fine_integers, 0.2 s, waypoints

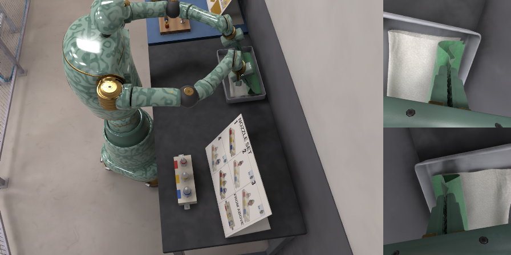R 693 -82 92, 43 0 -90, -90 0 -43, 3. L 691 146 90, 44 -1 -90, 90 1 44, 3. Base. Camera 352 -1054 1402, 2 50 -87, 99 -12 -4
69311,-8240,9163,-19817,19734,-4450,268,69143,14558,9022,19629,19730,4446,293,0,0,0

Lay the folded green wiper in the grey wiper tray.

65863,-8331,6128,-20287,20202,-3718,588,65794,14666,5987,20098,20205,3723,526,1,1,0
